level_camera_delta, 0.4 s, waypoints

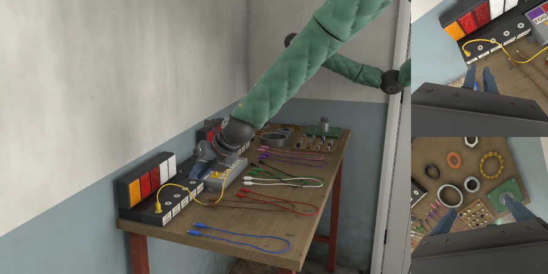R 419 349 1950, 0 100 0, 74 0 67, 110. L -38 446 1065, -55 76 35, 80 37 46, 18. Camera 604, -1 30 96, 100 3 0

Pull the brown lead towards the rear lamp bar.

R499501500 L587509509455580523500
